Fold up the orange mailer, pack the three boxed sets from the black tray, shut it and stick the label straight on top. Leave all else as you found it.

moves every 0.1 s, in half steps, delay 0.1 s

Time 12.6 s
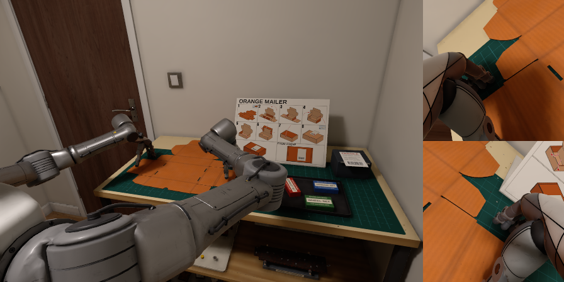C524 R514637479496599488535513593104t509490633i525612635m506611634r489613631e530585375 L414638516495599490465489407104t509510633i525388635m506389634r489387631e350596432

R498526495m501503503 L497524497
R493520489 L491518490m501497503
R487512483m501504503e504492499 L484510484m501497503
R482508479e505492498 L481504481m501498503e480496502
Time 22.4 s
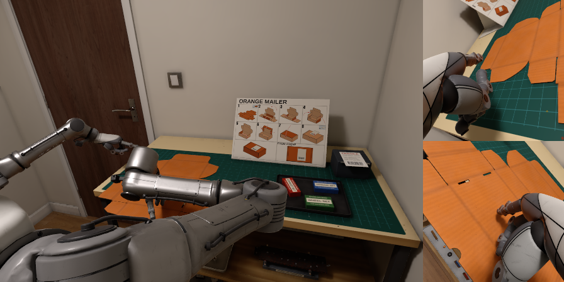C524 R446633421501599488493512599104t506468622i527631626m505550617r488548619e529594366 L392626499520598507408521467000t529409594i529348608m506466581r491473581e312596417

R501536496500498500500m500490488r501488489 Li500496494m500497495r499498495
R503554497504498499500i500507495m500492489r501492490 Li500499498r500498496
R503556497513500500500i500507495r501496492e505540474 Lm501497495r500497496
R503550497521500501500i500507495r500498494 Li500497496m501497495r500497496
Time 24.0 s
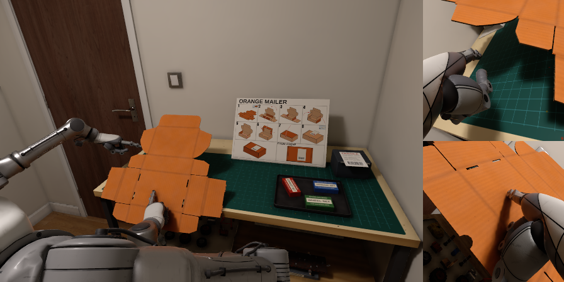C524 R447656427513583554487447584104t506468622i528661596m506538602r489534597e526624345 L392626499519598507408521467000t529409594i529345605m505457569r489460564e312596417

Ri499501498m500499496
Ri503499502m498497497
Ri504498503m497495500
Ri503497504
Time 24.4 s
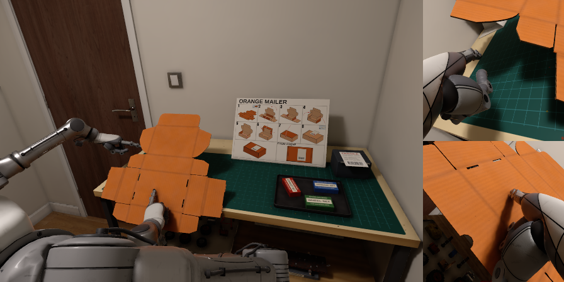C524 R447656427513583554487447584104t506468622i528661597m506536598r489534597e526624345 L392626499520598507408521467000t529409594i529345605m505457569r489460564e312596417

Ri501496506m497498504
Ri500493509m499501507 L514516496501506496500
Ri500490511m501505508 L541550497503514492500
Ri500492509m503508507 L565568497504522489500
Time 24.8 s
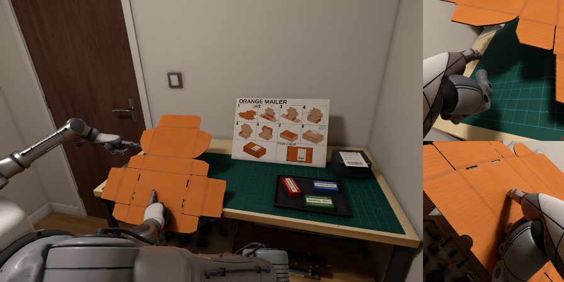C524 R447656427513583554487447584104t506468622i529658601m502533602r489534597e526624345 L394628499522597507407523470000t529409594i529345605m505457569r489460564e315599417

Ri499492508m503508502 L575562498502526488500
Ri499490510m502508501 L577544499502526488500
Ri498489511m501506499 L578530500502526488500
R503502499489502502500i498489511m501502498 L564516499503522491500
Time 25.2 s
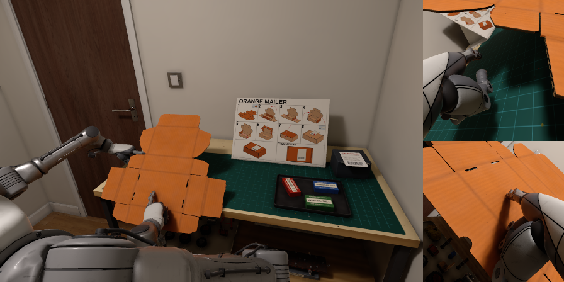C524 R447656427512582555487446583104t506468622i529655604m506540602r489534597e526624345 L410640499531595503406531488000t529409594i529345605m505457569r489460564e332604421

R502496494474502508500i498491510m499497498e508476520 L533504497501512496500
R501490492463502510500i498492509m498493499 L507496498500504500500
R501488492458500511500i498494507m497492498 L499496497499502502500
R501490492456500510500i497495506m496492498 L501496498501502503500
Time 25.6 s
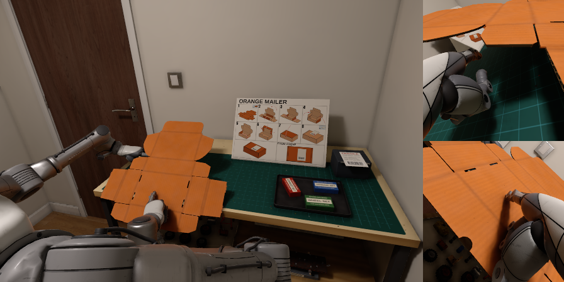C524 R446653425507591541489460591104t506468622i529654606m505536599r489534597e528619349 L416642499534594501406534496000t529409594i529345605m505457569r489460564e337603422

R501488492457502508500i498495505m497495501 L501496498
R503486492456502506500i498496504m500500504e504448542 L501494498499502502500
R502486494454502505500i499500499m502504503e503442546 L501494498499502502500i501499499
R503488499453502503500i499498501m503506502e498442548 Li502498498
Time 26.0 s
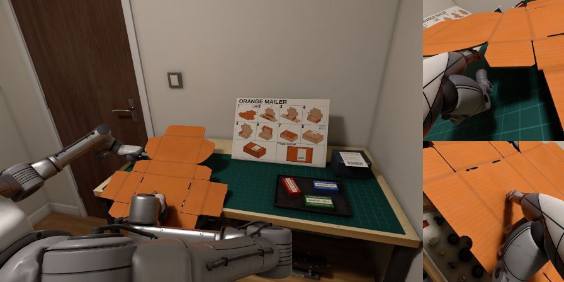C524 R446649422501599516491484598104t506468622i529657602m503531600r489534597e530610355 L416641499533595500406533498000t529409594i528346605m505457569r489460564e338602423

R503490499452502498500i500495505e490444552 L501494498502502501500
R502494501459502496500i500489512 Li502499498
R502502501472502496500i501491511m500501500 L500496500500502500500
Ri502494509 Li501499498
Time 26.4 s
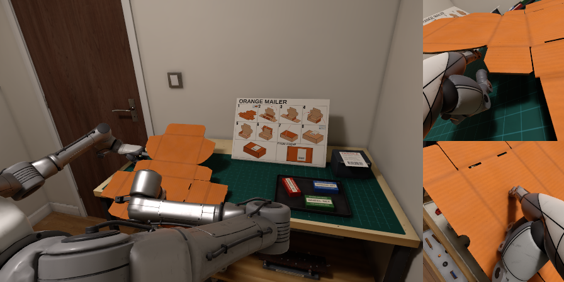C524 R446645421500600495491505599104t506468622i529660597m505536601r489534597e529602361 L416641499532595500405532499000t529409594i530345604m505457569r489460564e339601423

Ri503496507 Li499500499
Li498500500
Ri503492510 L498480493501506504500i497500500
Ri502488515 L497452484502518513500i498499500
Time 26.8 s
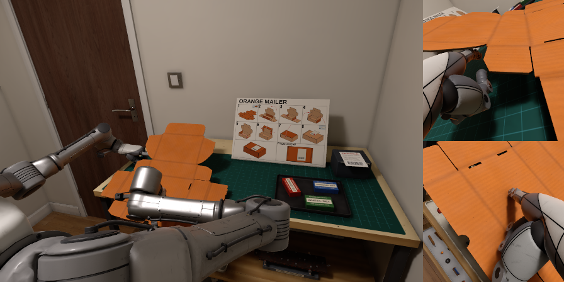C524 R446645420500600495491505599104t506468622i530661597m505537601r489534597e529602361 L416640498532595500405532499000t529409594i528346605m505457569r489460564e339600424

L501432473502528520500i500500501
Ri501488515 L511428463504532520500i503500501
Ri500490512 L520436456504532520500i506499499e521446520
Ri500493509 L522446450504532520500i509497496
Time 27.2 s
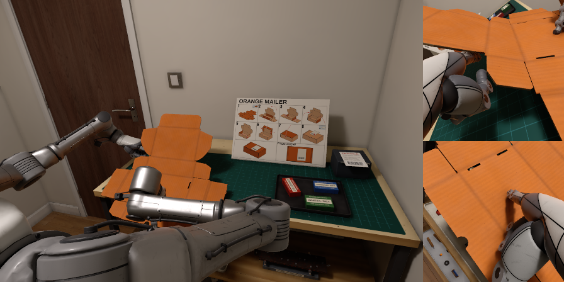C524 R446644421499600497491503600104t506468622i530659600m505537601r489534597e530602361 L416627492519598497404519518000t529409594i527346607m505457569r489460564e341590427

Ri499495507 L520454443505530521500i509496494
Ri499496506 L519464433505524521500i507496494
Ri498497504 L511474426506516519500i502496494
Ri498498503 L496486420506510519500i499495493
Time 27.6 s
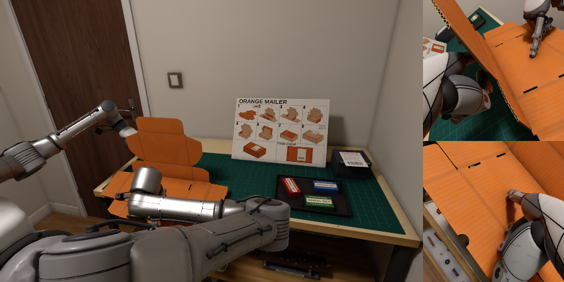C524 R446645421500600494491506599104t506468622i530660598m505537601r489534597e529602361 L420619480504600499407504536000t529409594i533343603m505457569r489460564e339586428

Ri498496505 L481500419508506520500i495495493
Ri499494508 L477512420508502520500i494495493
Ri500493509 L480526425505502517500i495496493
Ri500488515 L483538435504502514500i499498496
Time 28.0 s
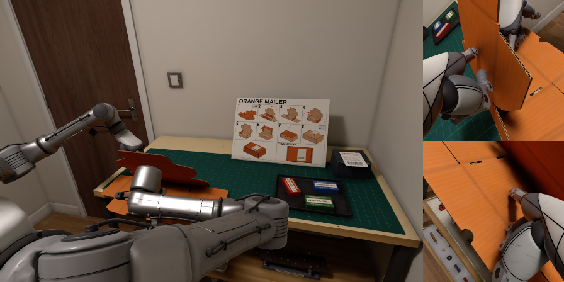C524 R446646421500600492491508599104t506468622i529661597m505536601r489534597e529602362 L416620464489599506408488538000t529409594i525338595m505457569r489460564e329589426

Ri501488514 L487536451501502509500i506500499
Ri501488514m501501502 L494520475i513500501
Ri501487514m501502504 Li513501502
Ri500487514m501504506 L500506494501504504500i513503505
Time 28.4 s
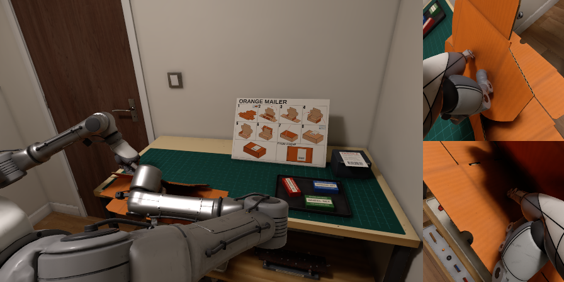C524 R446646421500600492491507599104t506468622i530658601m505535600r489534597e529602362 L413625456486599506408485537000t529409594i519337593m505457569r489460564e325592424

Rm500505506 Li512510514
Ri498487513m499505506 Li512512516
Ri497487513m498505505
R503512499488500498500i495487513 Li512512515
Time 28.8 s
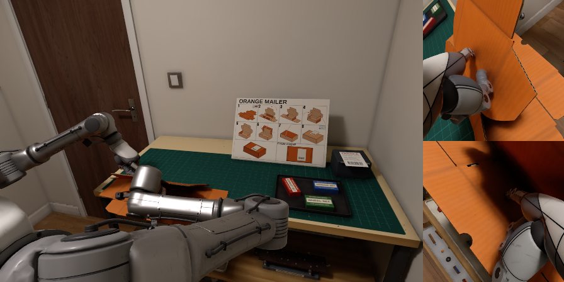C524 R446645421500600493492507599104t506468622i530657602m505537602r489534597e529602362 L414624456486599505408485536000t529409594i521339596m505457569r489460564e325592424

Rm499503502 Li512513515
R501512496i493488512m500501501 Li512513515
Rm501500500 L496506501
Ri493489511m502498499 L492488529500508500500i512513515
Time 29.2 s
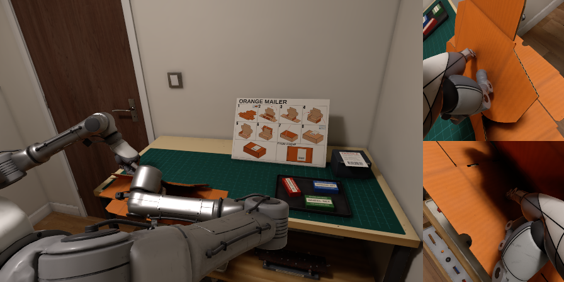C524 R446645421500600493491507599104t506468622i529656602m504538602r489534597e529602362 L414624456487599505408486536000t529409594i521341599m505457569r489460564e326592424

Rm502498499 L491468562498508495500
Ri495491510m503497499 L489466585496506488500i511514514
Ri497491510m502498501 L491474594495502483500i507507505
Ri499492509m501500502 L491490599494500481500i503497497
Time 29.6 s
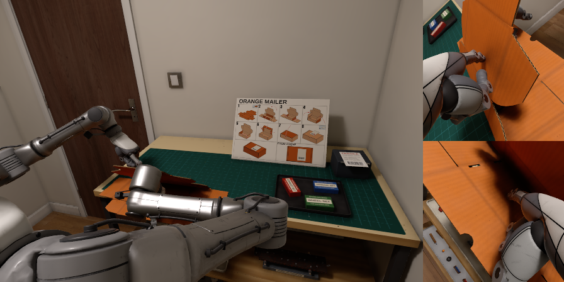C524 R445645421500600492490508599104t506468622i527657602m506535600r489534597e529602362 L412619469494600502408494539000t529409594i535354614m505457569r489460564e331587427

Ri501490511m499503503 L491506599495496479500i494491491
Ri502489512m497505504 L482520587495486479500i488488488
Ri503489512m498507504 L469528570496476482500i488491489
Ri502487513m498508505 L440526555498478487500i496496495
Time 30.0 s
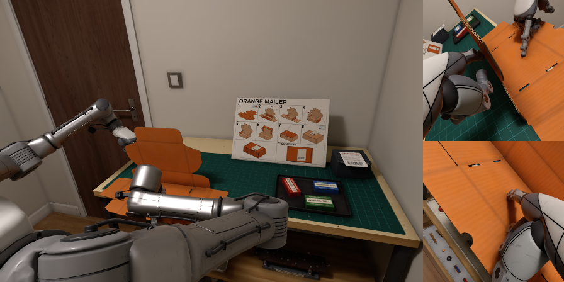C524 R446645421500600492491508599104t506468622i530657602m505536601r489534597e529602362 L410621488510599496406510532000t529409594i528345605m505457569r489460564e339586428

Ri501487514m500508505 L416516547501486492500i502500501
Ri499487513m500505505 L403510540500492494500i504502504e480480502
Ri497487513m501502505 L405508535501494496500
Ri496489511m502498503 L439504523i501501501
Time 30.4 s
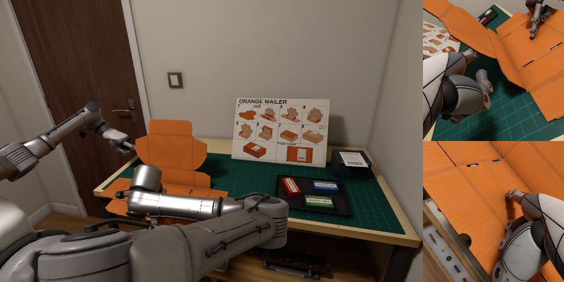C524 R446645421500600492492508599104t506468622i531656603m504540602r489534597e529602362 L393625498517599496404517523000t529409594i528344604m505457569r489460564e333584428

Ri495488512m502495501 L478500507
Ri494488512m503493499 Li501500500
Rm503493497
Ri496487512m501496495
